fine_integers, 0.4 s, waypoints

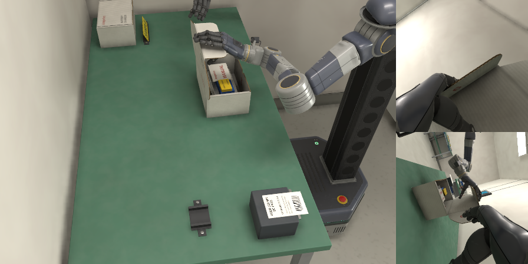R 553 -328 179, 50 48 -72, -29 88 38, 96, tips 15 -12 123, 21 106 124, 4 107 125, -13 107 122, -28 104 102. L 561 -18 226, 91 -14 -38, -38 6 -92, 96, tips 15 12 123, 21 -105 124, 4 -106 126, -13 -107 122, -28 -104 102. Base. Camera 718 1130 1019, -8 -69 -72, -99 13 -1
55291,-32755,17858,-2241,24650,6256,9600,1462,-1236,12254,2065,10573,12386,382,10651,12512,-1254,10696,12153,-2772,10427,10205,56135,-1827,22574,-13940,16250,-10827,9600,1530,1239,12293,2124,-10533,12436,365,-10622,12556,-1292,-10704,12189,-2823,-10405,10240,0,0,0

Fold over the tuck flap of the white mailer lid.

55377,-32732,17870,-2240,24657,6263,9600,1472,-1163,12291,2060,10578,12383,388,10672,12505,-1248,10692,12157,-2771,10402,10265,52888,-1761,20099,-13828,16058,-10976,9600,1538,1195,12362,2115,-10443,12493,369,-10637,12554,-1287,-10700,12192,-2820,-10446,10247,-8,43,1
